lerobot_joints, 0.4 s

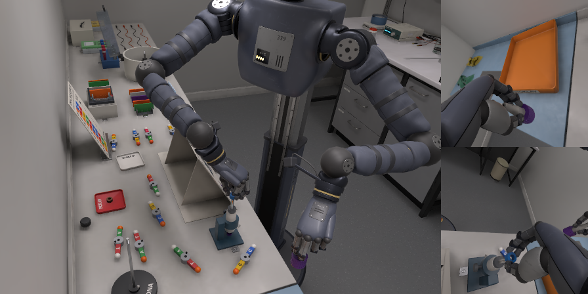R joints 63 15 -91 87 92 -54 -49, 406 87 189, 0 0 -100, -39 92 0, 12, tips 16 32 124, 24 58 125, 6 59 125, -10 43 56, -22 42 51. L joints 11 55 -19 114 31 -71 43, 504 349 237, 0 0 -100, -99 -17 0, 10, tips 15 -32 124, 23 -57 125, 6 -58 124, -10 -43 56, -22 -42 51. Torso joints 902. Base. Camera 1081 496 902, -68 -47 -57, -60 80 6
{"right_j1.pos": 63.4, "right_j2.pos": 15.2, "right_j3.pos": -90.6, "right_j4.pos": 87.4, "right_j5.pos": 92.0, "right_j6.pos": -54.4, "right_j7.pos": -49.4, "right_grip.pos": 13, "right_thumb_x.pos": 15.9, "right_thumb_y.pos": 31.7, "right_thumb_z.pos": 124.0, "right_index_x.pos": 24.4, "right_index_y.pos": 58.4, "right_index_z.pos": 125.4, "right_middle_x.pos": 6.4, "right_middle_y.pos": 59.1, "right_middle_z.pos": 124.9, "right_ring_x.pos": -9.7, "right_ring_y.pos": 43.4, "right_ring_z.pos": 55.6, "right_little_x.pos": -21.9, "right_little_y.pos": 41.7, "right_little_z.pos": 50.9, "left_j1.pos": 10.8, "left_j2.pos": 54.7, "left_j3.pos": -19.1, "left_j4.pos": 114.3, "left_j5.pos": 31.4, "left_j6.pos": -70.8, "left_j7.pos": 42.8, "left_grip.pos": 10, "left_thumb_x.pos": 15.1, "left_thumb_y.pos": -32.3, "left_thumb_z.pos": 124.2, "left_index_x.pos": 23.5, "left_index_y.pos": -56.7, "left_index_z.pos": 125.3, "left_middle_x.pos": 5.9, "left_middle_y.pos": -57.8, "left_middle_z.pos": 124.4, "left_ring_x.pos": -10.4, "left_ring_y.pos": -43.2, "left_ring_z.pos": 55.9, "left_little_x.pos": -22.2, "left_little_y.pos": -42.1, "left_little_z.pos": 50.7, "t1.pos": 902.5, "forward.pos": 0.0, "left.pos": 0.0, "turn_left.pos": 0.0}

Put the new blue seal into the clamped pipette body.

{"right_j1.pos": 61.8, "right_j2.pos": 14.7, "right_j3.pos": -91.0, "right_j4.pos": 85.6, "right_j5.pos": 91.4, "right_j6.pos": -53.5, "right_j7.pos": -51.0, "right_grip.pos": 0, "right_thumb_x.pos": 17.8, "right_thumb_y.pos": 51.5, "right_thumb_z.pos": 117.1, "right_index_x.pos": 21.9, "right_index_y.pos": 47.6, "right_index_z.pos": 121.4, "right_middle_x.pos": 5.8, "right_middle_y.pos": 48.3, "right_middle_z.pos": 120.1, "right_ring_x.pos": -9.8, "right_ring_y.pos": 43.6, "right_ring_z.pos": 55.5, "right_little_x.pos": -21.6, "right_little_y.pos": 41.7, "right_little_z.pos": 50.9, "left_j1.pos": 10.8, "left_j2.pos": 54.7, "left_j3.pos": -19.1, "left_j4.pos": 114.3, "left_j5.pos": 31.4, "left_j6.pos": -70.8, "left_j7.pos": 42.7, "left_grip.pos": 0, "left_thumb_x.pos": 16.2, "left_thumb_y.pos": -45.1, "left_thumb_z.pos": 120.2, "left_index_x.pos": 22.0, "left_index_y.pos": -50.7, "left_index_z.pos": 123.2, "left_middle_x.pos": 5.7, "left_middle_y.pos": -50.5, "left_middle_z.pos": 120.8, "left_ring_x.pos": -10.7, "left_ring_y.pos": -42.7, "left_ring_z.pos": 55.6, "left_little_x.pos": -21.8, "left_little_y.pos": -42.1, "left_little_z.pos": 50.6, "t1.pos": 902.5, "forward.pos": -0.2, "left.pos": 0.0, "turn_left.pos": 0.0}
